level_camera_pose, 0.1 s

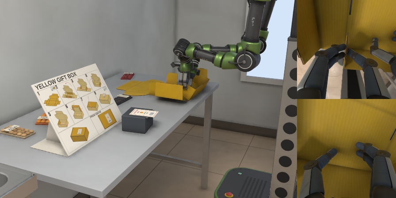R 232 609 2028, -16 98 10, 12 -9 99, 45, tips 0 -32 145, 12 31 147, -12 31 147. L 201 550 1900, -1 100 0, 44 0 90, 0, tips 0 7 145, 12 -9 147, -12 -9 146. Base. Camera 632, 0 31 95, 100 0 0
R558652757484598510512491599045t500500500i500500500m500500500 L550637725499600500544500590000t500500500i500500500m500500500 B500500500

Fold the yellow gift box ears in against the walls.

R558655757485598513512489599060t500485502i500500501 L553628724491599505544500590002t500502499i500497499m500498499
